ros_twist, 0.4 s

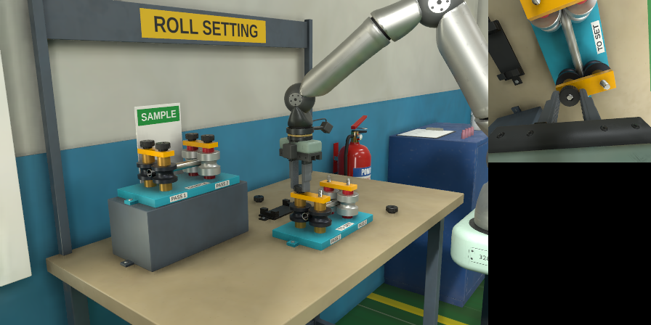R 237 -439 982, 0 0 -100, 22 98 0, 32. Base. Camera 1135 193 1272, -72 -66 -20, -67 74 -3

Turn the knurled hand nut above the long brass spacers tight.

twist: {linear: {x: 0.000, y: -0.001, z: 0.000}, angular: {x: 0.00, y: -0.01, z: -0.59}}
gripper: {position: 0.042}
cmd_vel: {linear: {x: 0.000, y: 0.000}, angular: {z: 0.000}}
